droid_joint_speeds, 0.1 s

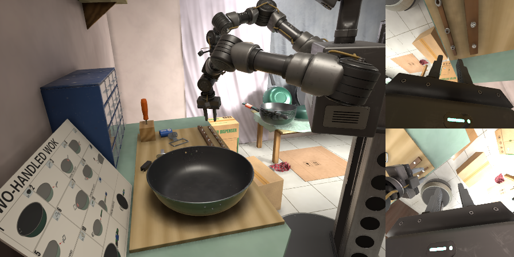R joints 132 22 -132 87 -69 39 -42, 573 -269 252, 0 0 -100, 16 -99 0, 40. L joints 104 -16 -122 62 -45 30 90, 568 -138 70, 0 -28 -96, 100 1 0, 34. Torso joints 595. Base. Camera 237 982 475, 34 -87 -36, -94 -34 -5

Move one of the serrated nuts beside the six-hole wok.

[-0.01, 0.00, -0.01, -0.02, 0.00, 0.00, -0.01, 0.64, -0.01, -0.01, -0.01, -0.04, 0.00, 0.02, -0.01, 0.69, 0.000, 0.000, 0.000, 0.00]
